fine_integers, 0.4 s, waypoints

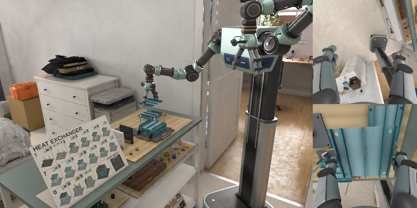R 528 -421 173, 0 -1 -100, -83 -55 0, 126, tips 0 -74 146, 12 71 147, -12 70 147. L 364 369 535, 0 0 -100, 0 -100 0, 126, tips 0 75 145, 12 -74 147, -12 -74 147. Base. Camera 1075 1209 759, -32 -89 -33, -94 35 -3
52811,-42097,17260,27650,-14820,125,12610,0,-7407,14605,1152,7071,14720,-1152,7043,14686,36428,36936,53523,31414,0,-38,12610,0,7514,14544,1151,-7408,14653,-1151,-7408,14653,0,0,0

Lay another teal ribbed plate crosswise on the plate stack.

56728,-28069,20483,27721,-14782,53,11255,0,-5686,15109,1152,5859,15050,-1151,5701,15049,36429,36986,53518,31413,0,-19,12610,0,7516,14544,1151,-7410,14652,-1152,-7410,14652,8,-9,-2
